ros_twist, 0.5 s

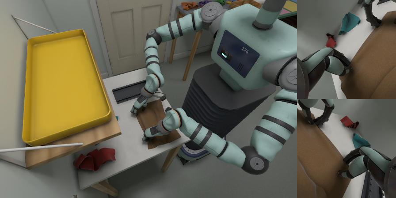R 529 -64 12, 1 0 -100, 98 18 1, 30, tips 13 18 105, 18 60 106, 3 61 105. L 537 93 11, 0 0 -100, -99 17 0, 2, tips 13 -35 102, 17 -48 104, 3 -50 104. Base. Camera 676 338 709, -26 -54 -80, -92 40 3

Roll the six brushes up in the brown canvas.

right_twist: {linear: {x: 0.001, y: 0.000, z: 0.001}, angular: {x: 0.00, y: 0.00, z: 0.00}}
right_gripper: {position: 0.031}
right_thumb: {thumb_x: 0.000, thumb_y: 0.000, thumb_z: 0.000}
right_index: {index_x: 0.000, index_y: 0.000, index_z: 0.000}
right_middle: {middle_x: 0.000, middle_y: 0.000, middle_z: 0.000}
left_twist: {linear: {x: 0.001, y: 0.000, z: -0.003}, angular: {x: 0.00, y: 0.00, z: 0.00}}
left_gripper: {position: 0.007}
left_thumb: {thumb_x: -0.001, thumb_y: 0.021, thumb_z: 0.009}
left_index: {index_x: 0.000, index_y: -0.011, index_z: 0.005}
left_middle: {middle_x: 0.000, middle_y: -0.002, middle_z: 0.003}
cmd_vel: {linear: {x: 0.000, y: 0.000}, angular: {z: 0.000}}
